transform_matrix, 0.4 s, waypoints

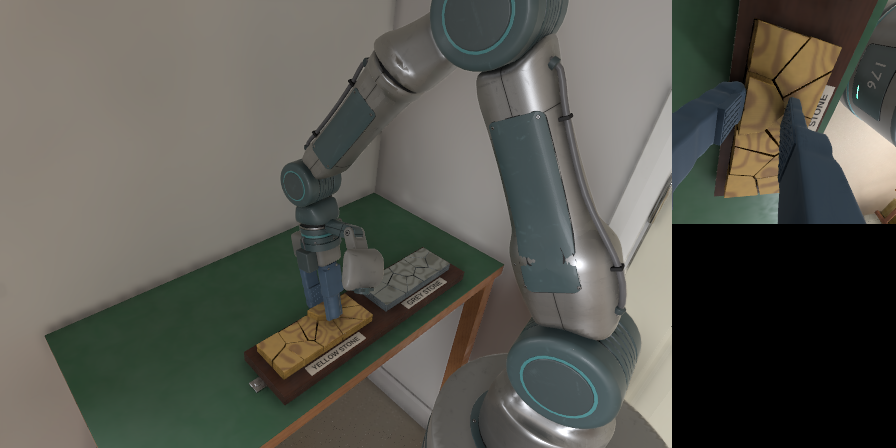R 398 -38 57, -27 9 -96, -92 27 28, 35. Base. Camera 98 477 643, 42 -72 -55, -84 -53 5
matrix: -0.282 -0.921 -0.270 0.398 -0.959 0.268 0.088 -0.038 -0.009 0.284 -0.959 0.057; gripper: 0.035
base: 0.000 0.000 0.000

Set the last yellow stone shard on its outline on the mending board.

matrix: -0.282 -0.921 -0.269 0.399 -0.959 0.268 0.088 -0.039 -0.009 0.283 -0.959 0.049; gripper: 0.027
